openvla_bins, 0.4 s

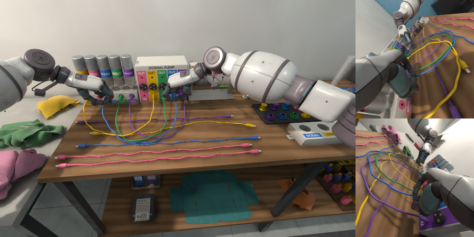R -18 -85 742, -23 59 77, -97 -17 -16, 0, tips 24 49 134, 31 66 136, 9 56 79. L -320 -68 719, 18 57 80, -96 27 2, 0, tips 24 -48 134, 27 -68 135, 9 -55 88. Base. Head -5 38. Camera 1248, 0 -79 -62

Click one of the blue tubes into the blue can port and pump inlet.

128 128 128 128 128 128 0 128 128 128 128 128 128 128 128 128 128 129 142 120 112 139 0 128 128 128 128 128 128 128 128 128 128 128 128 128 128
